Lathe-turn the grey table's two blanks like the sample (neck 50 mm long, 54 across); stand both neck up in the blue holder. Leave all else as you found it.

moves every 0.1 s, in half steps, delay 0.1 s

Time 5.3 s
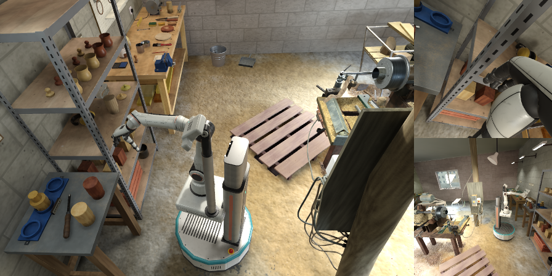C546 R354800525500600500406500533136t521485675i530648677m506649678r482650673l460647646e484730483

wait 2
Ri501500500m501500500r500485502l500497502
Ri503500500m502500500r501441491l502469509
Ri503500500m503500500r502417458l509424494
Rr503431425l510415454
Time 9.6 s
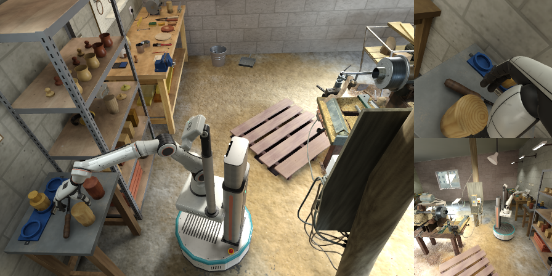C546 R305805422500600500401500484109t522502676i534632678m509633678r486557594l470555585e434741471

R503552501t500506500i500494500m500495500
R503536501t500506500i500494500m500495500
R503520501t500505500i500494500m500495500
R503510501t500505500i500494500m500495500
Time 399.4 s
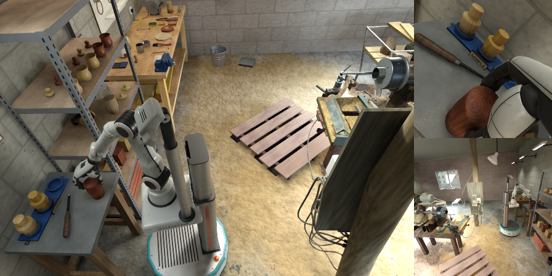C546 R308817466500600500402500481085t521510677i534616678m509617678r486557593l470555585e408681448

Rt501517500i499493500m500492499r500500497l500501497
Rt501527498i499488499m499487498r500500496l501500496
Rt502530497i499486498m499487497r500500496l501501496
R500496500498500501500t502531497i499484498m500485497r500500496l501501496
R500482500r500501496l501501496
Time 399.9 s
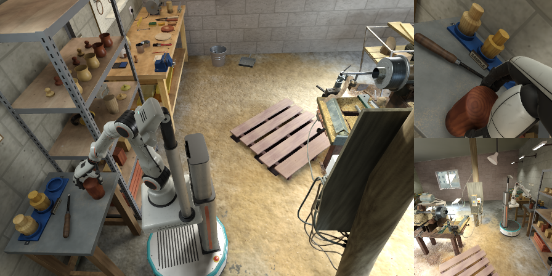C546 R308817466500600500402500481081t521513677i534615678m508615678r486557589l470556581e408681448

R501462502498500501500r500501496
R501442502t501531496r500501496l500501497
R502428499498500501500
R500424491498498501500r500501496l500501497
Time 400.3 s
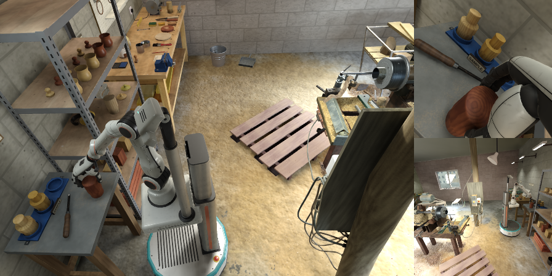C546 R308810466500600499402499481080t521513677i534614678m509614678r486558585l470557577e413680446

R499426480
R497430463502496499500t502531496i498484498r499501497l500501497
R494428449502492499500
R493430434499490498500r499502499l500501499
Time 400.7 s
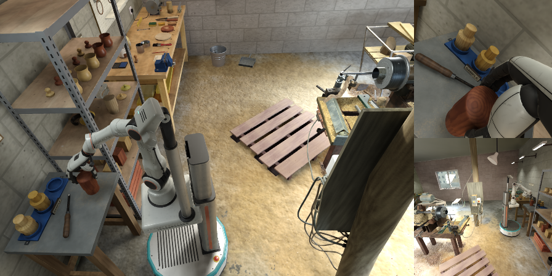C546 R307793460499600499402499479080t521513677i534615678m509614678r486559580l469559573e426680441

R491430421497490499500
R491430412497490499500
R491432415500490500500
R491432415500490500500
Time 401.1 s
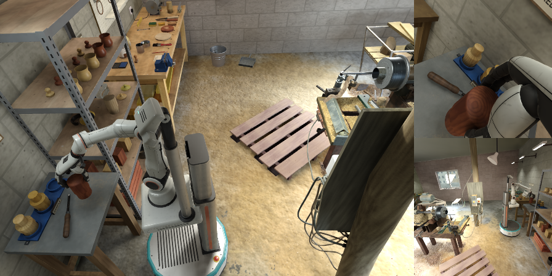C546 R305780445500600499404500472080t521513677i534615678m509614678r485560580l469559573e431680440

R491430412498492501500
R491430412498494501500
R491432415498494501500
R492442428498494501500
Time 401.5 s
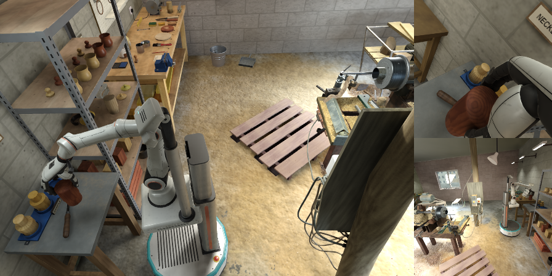C546 R303764424499600501406500466080t521513677i534615678m509614678r485560580l469559573e434681443

R495456446
R496474471
R500488491
R501496502
